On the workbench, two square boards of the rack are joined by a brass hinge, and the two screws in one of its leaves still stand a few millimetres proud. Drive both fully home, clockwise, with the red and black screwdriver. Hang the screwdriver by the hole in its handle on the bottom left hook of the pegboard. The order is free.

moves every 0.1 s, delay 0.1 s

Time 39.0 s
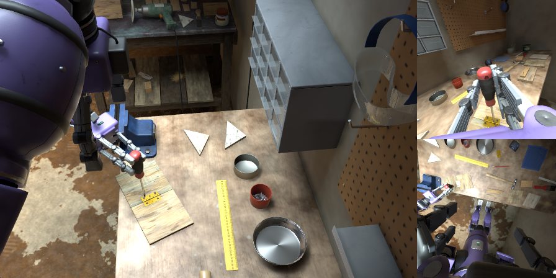C547 R458604352500600500512500401128e440583281 L446712431581516444444496418031e360628478

L498501496500466500500
L498503495500465501500
L499502496500465501500
L500503497500465501500
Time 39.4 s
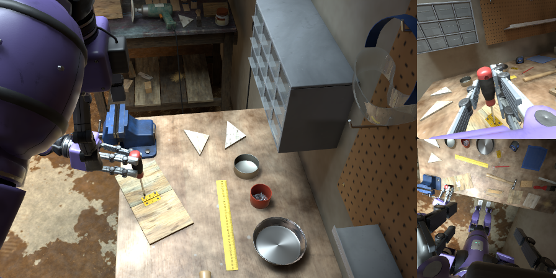C547 R458604353500600500512500401128e439582281 L445712429598516492493495400031e360632478

L499505498500468500500
L499506499500480500500
L499505500500493500500
L499504500500499501500
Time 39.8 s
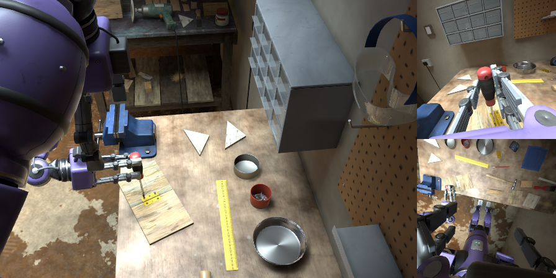C547 R459604352500600500512500401128e439582281 L445714428594517528530495405031e376651477

L498505500499502502500
L499506501500509502500
L499506501500518502500
L499505503500525502500
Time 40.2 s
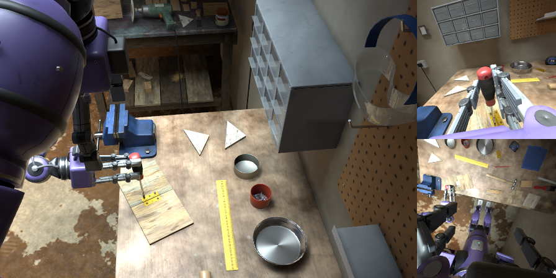C547 R458604352500600500512500401128e439582280 L445714428597517520521495402031e374649477

L499505504500529502500
L500505504501531502500
L500505504501531502500
L500505504502531502500
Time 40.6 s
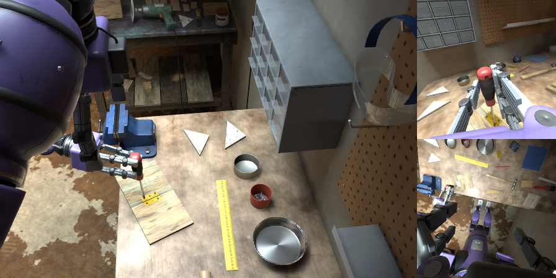C547 R458604352500600500512500401128e439582280 L445714429596517476477495403031e360633479

L501505505502533501500
L503505505502535501500
L503505504502536502500e526506499
L505505503502539501500
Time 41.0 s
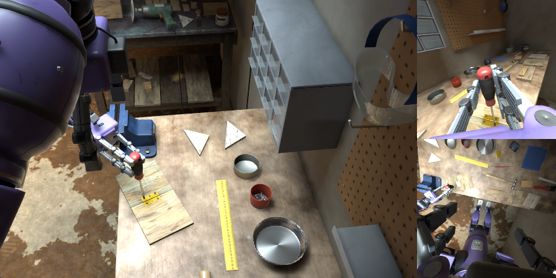C547 R458604352500600500512500401128e439582280 L445714431572517432432495427031e359630478

L505505503502543501500
L506506502503544501500
L505507500502541501500e575522477
L504507500502538500500e583515465
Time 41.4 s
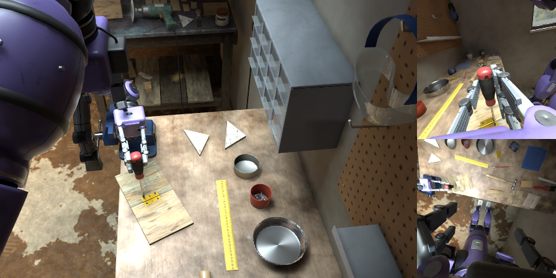C547 R458604352500600500512500401128e439582280 L448714432517517403402495482031e381639476

L504507499502535499500e575514457
L504506498503527499500e556514462
L502506499502514499500e528508479
hold
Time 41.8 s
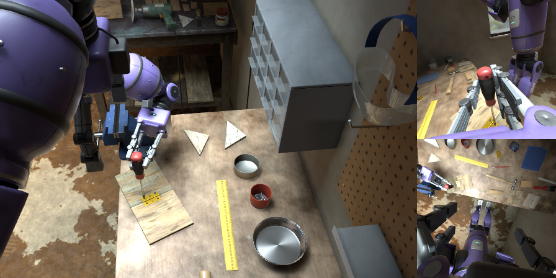C547 R459604352500600500512500401128e439582281 L450714432474518405404495526031e412645460

R499500502
hold
L500504500502499500500
L500499501500496500500
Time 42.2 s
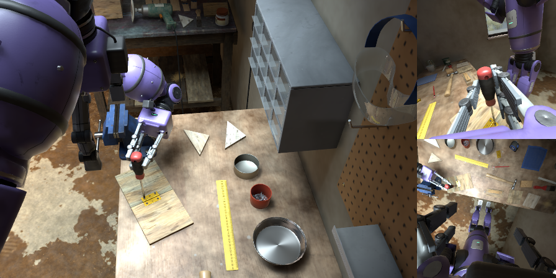C547 R458604352500600500512500401128e439582281 L449714432473517405404496527031e414646459

L499496502499489500500
L497495502499478500500
L495497501500466500500e441472534
L493499500500456500500e422471536
